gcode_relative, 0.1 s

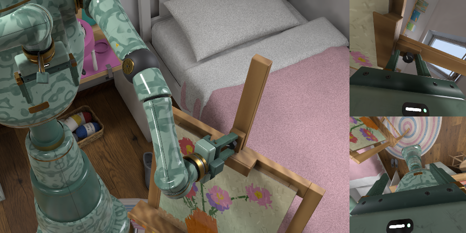R 282 38 1546, 0 0 -100, 0 -100 0, 110. L 546 404 1400, -24 94 -26, -21 21 95, 42. Camera 1055 -40 2407, -52 28 -80, 46 89 1

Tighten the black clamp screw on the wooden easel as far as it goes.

T2 G91 G1 X0.0 Y0.0 Z0.0 A0.0 B0.0 C0.0 S21.4
